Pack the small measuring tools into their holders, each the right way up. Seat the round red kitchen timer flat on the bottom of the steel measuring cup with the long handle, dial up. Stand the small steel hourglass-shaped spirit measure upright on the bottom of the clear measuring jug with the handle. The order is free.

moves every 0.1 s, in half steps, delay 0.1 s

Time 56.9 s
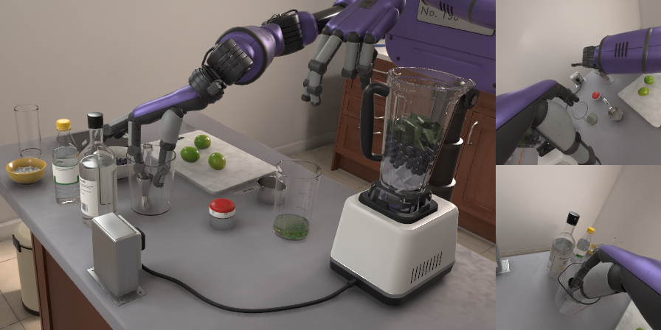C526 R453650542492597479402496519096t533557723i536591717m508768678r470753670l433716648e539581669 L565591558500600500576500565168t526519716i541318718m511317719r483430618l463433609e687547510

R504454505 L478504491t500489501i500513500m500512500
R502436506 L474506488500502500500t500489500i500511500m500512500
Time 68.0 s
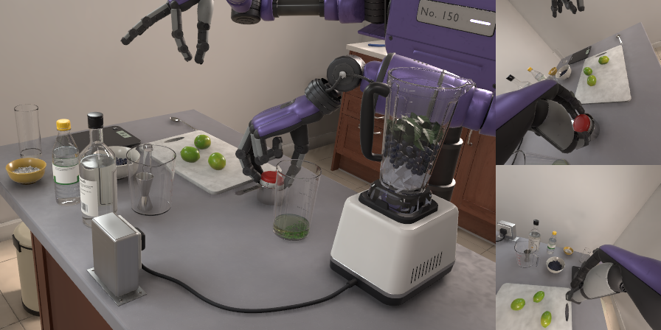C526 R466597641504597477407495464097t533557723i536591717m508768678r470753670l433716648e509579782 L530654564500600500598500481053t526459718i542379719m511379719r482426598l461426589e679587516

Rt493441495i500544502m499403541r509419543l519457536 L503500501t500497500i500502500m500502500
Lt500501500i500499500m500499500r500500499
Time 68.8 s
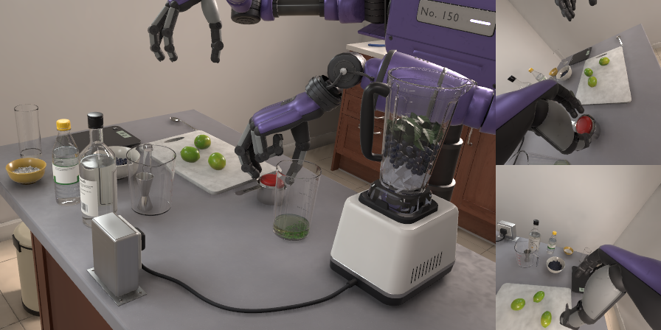C526 R466597640504597477407495464118t526505718i537635719m507663719r478663713l451667687e509579783 L530651564500600500598500481064t526464718i542373719m511373719r483427600l461427590e679585516

Rt500512500m500488500r500489500l500488503 L507416502l502503505
Rt500512500m500488500r500488500l500489502 L513404506499496498500r500501508l502502505
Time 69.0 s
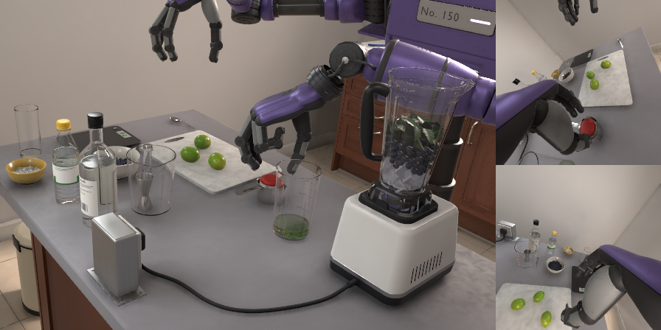C526 R466597641504597477407495464108t526511717i537635719m507656719r478655713l452662689e509579783 L530643564499600500598501481067t526465718i542372719m511371719r483429607l462431596e678581515

Rt500511500m500488500r500488500l500488501 L533406516499490498500
Rt500510500m500488500r500488500l500488500 L554418527499484498500r500500502l500500503
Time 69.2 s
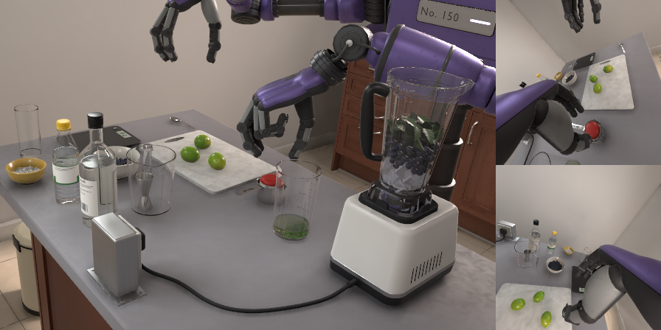C526 R465597640504597477407495464096t526519718i537635719m507648719r478648713l452653691e509579783 L531633564499600500598501482067t526465718i542372719m511371719r483429613l463432599e678576515

Rt501500500i500499500m500501500r500492500l500489500 L569432533499478498500r500500501l500500502e515466488
Rt501507500i500495500m500500499 L574440535501476497500l500499502e519462487
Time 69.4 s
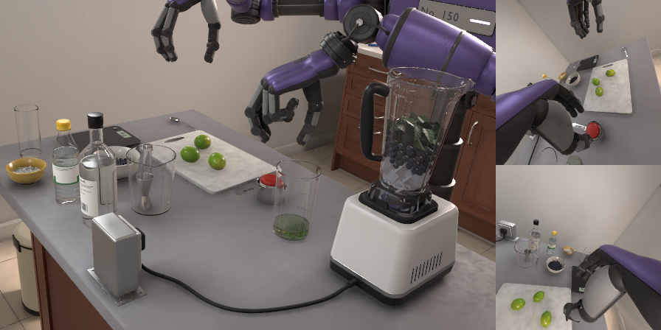C526 R466597641504597477407496464086t526525718i537635719m507640719r478640713l452645691e509579782 L537624567499600500599501489067t526465718i542372719m511371719r483430615l463433601e681572512

Rt500498500i500500501m500499500 L569448533501480496500l500499502e512470492
Rt500507500i500497500m500494500 L560456530500484494500
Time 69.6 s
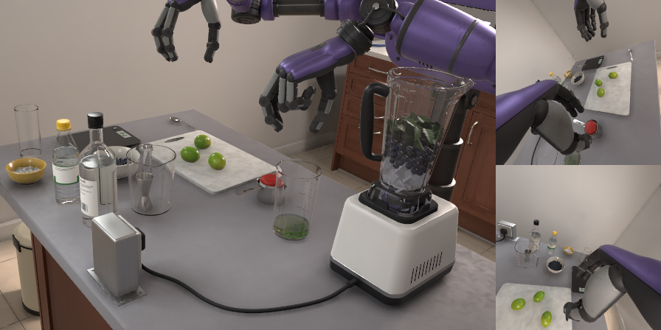C526 R466597640504597477407495464085t527526718i537633719m507642719r478636713l452639691e509579782 L544617570497600500600503499067t526465718i542372719m511371719r483430615l463433603e686567510

Rt499501500i500503500m500498501 L544470522501488491500
Rt500502500i500501499 L529478515501492491500
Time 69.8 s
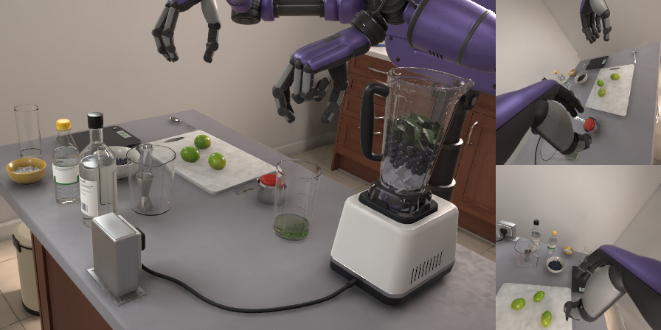C526 R466597641504597477407496464081t527528718i537633720m507638719r478636713l452639691e509579782 L551612573496600500600504507067t526465718i542372719m511371719r483430615l462432604e688564508

Ri500503500m500497500 L515490507
Rt500499500
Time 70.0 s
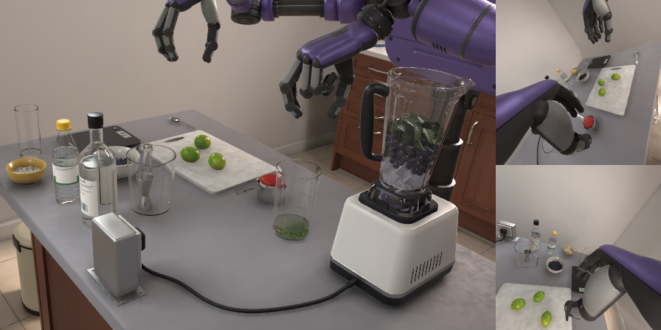C526 R466597641504597477407495464079t526530718i537634719m507638720r478636713l452639691e509579782 L554610575497600500599503511067t526465718i542372719m511371719r483430615l462432604e688562508

hold
hold
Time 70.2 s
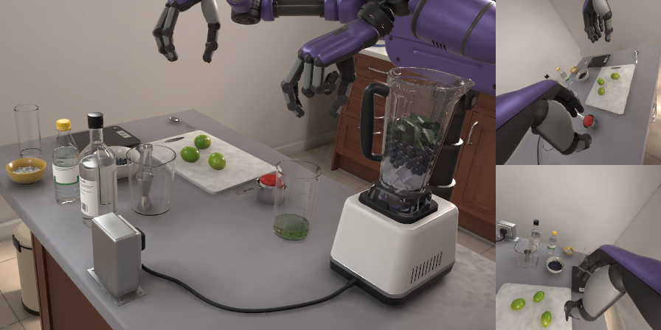C526 R466597641504597477407495464079t526530718i537635719m507635719r478636713l452639691e509579782 L555610575499600500599501511067t526465718i542372719m511371719r483430615l462432604e688562508

hold
hold
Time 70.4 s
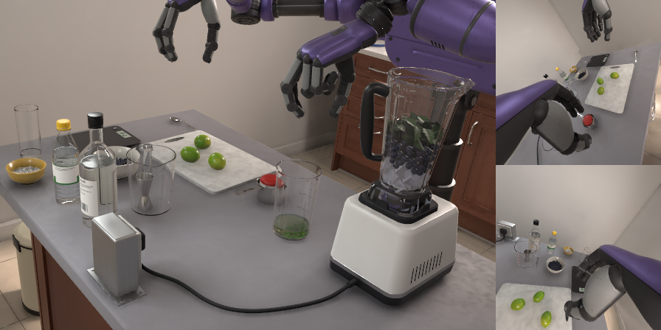C526 R466597640504597477407495464079t526529718i537635720m507635719r478636713l452639691e509579782 L555610575500600500599500510067t526465718i542372719m511371719r483430615l462432604e687561509

L503498503
R502498499 L503496503
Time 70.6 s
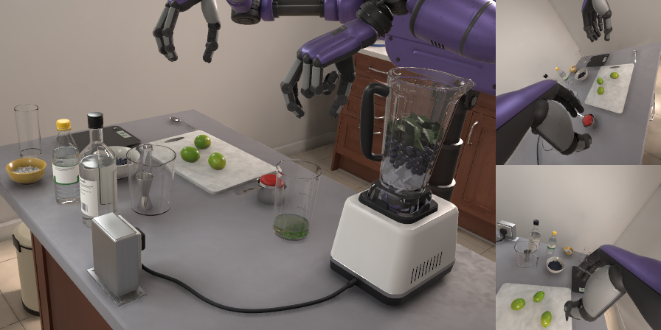C526 R466597641504597477407495464079t526529718i537635720m507635719r478636713l452639691e509579782 L555610575500600500599500510067t526465718i542372719m511371719r483430615l462432604e687561509

hold
hold
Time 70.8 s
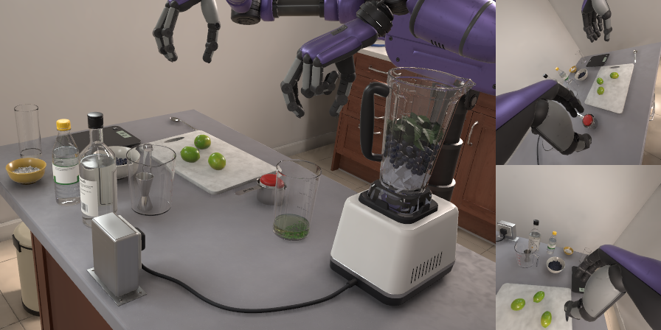C526 R466597640504597477407495464079t526529718i537635720m507635719r478636713l452639691e509579782 L555609575500600500599500510067t526465718i542372719m511371719r483430615l462432604e687561509

hold
hold
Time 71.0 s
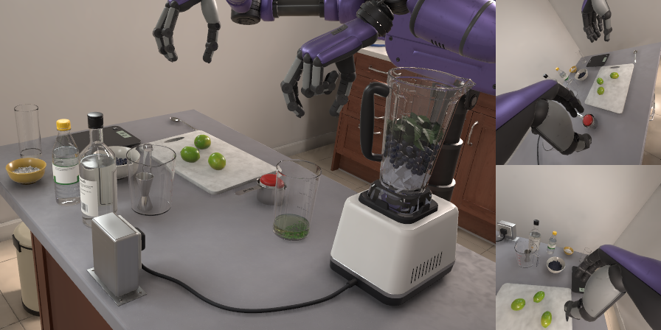C526 R466597640504597477407495464079t526529718i537635720m507635719r478636713l452639691e509579782 L555609575500600500599500510067t526465718i542372719m511371719r483430615l462432604e687561509

hold
hold
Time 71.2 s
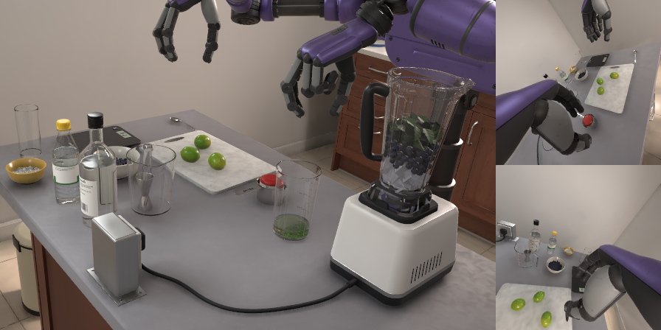C526 R466597640504597477407495464079t526529718i537635720m507635719r478636713l452639691e509579782 L555609575500600500599500510067t526465718i542372719m511371719r483430615l462432604e687561509

hold
hold
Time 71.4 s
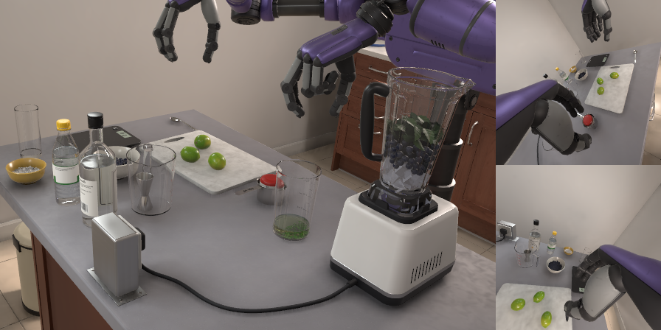C526 R466597640504597477407495464079t526529718i537635720m507635719r478636713l452639691e509579782 L555609575500600500599500510067t526465718i542372719m511371719r483430615l462432604e687561509

hold
hold
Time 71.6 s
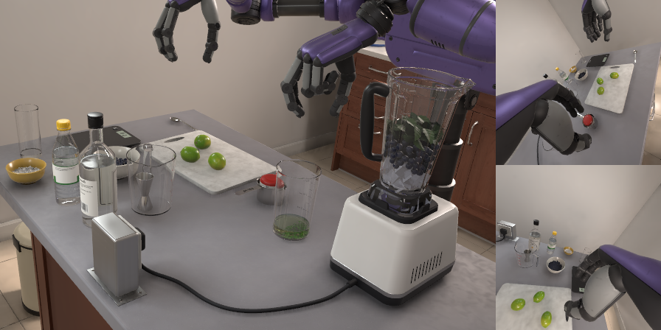C526 R466597640504597477407495464079t526529718i537635720m507635719r478636713l452639691e509579782 L555609575500600500599500510067t526465718i542372719m511371719r483430615l462432604e687561509

done
